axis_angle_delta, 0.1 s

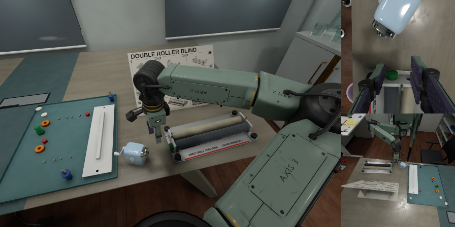R 607 66 869, 4 1 -100, 92 39 4, 38. Base. Head 2 45. Camera 237 3 1343, 71 2 -70, 3 -100 0

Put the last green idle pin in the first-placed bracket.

position: 2.0 2.9 5.1; rotation: 0.01 -0.45 0.89 5.6
base: 0.0 0.0 0.0
head: 0.1 0.1
